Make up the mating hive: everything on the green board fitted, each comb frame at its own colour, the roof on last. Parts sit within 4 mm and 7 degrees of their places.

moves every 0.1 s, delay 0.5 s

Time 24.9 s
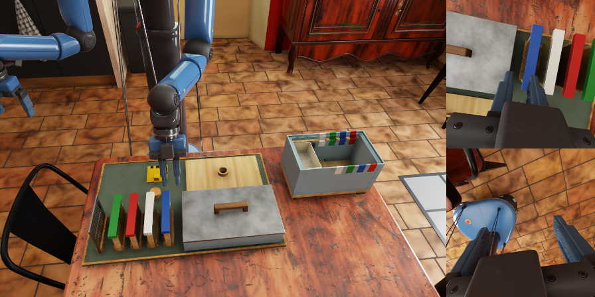C545 R334659450500600500400500508094e377623514 L463665382506589455401500487024e480619485

L451501484498501501500
L455502486
L461504488499500500500
L473506491
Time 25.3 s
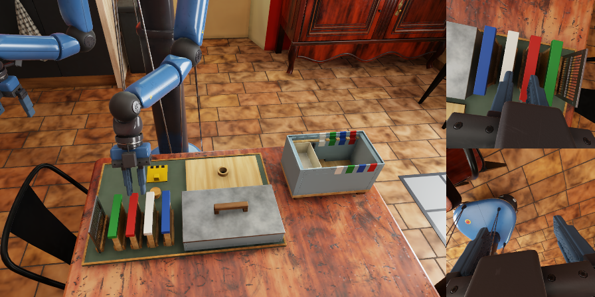C545 R334659450500600500400500508094e377623514 L441666374507588453401501487024e470614474

L485508495
L495505498
L499501500
hold
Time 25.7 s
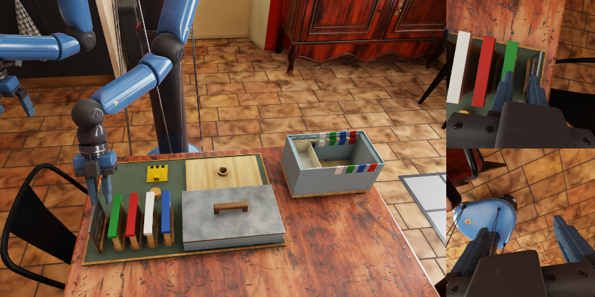C545 R334659450500600500400500508094e377623514 L421667367506587451401500487024e459605463

hold
hold
hold
hold
